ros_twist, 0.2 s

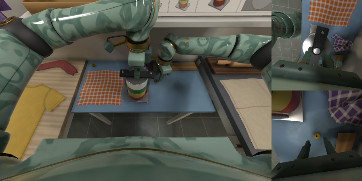R 507 -145 55, 1 0 -100, 98 22 1, 45. L 412 -9 206, 1 -1 -100, 100 -8 1, 33. Base. Camera 161 -1 505, 48 0 -88, -1 -100 0

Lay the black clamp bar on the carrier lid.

right_twist: {linear: {x: 0.000, y: 0.000, z: 0.000}, angular: {x: 0.00, y: 0.00, z: 0.00}}
right_gripper: {position: 0.045}
left_twist: {linear: {x: 0.004, y: 0.000, z: -0.001}, angular: {x: 0.01, y: 0.00, z: 0.00}}
left_gripper: {position: 0.048}
cmd_vel: {linear: {x: 0.000, y: 0.000}, angular: {z: 0.00}}
